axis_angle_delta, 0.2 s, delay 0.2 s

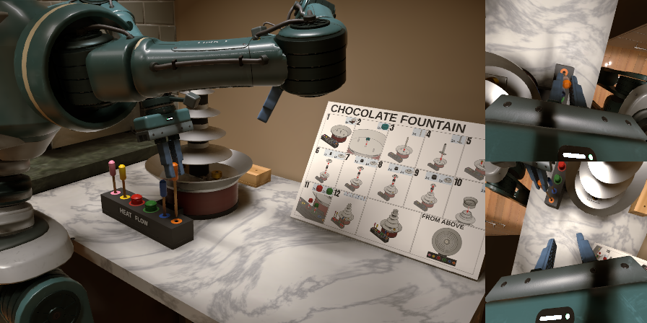R 404 -276 284, -21 36 -91, 87 50 0, 40. L 270 -145 165, -2 -29 -96, -100 6 0, 13. Base. Camera -318 -813 487, 73 60 -32, 64 -77 1

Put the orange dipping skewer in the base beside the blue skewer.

right position: 0.0 0.0 0.0
left position: -0.1 -0.1 -0.5; gripper: 1.1
base: 0.0 0.0 0.0
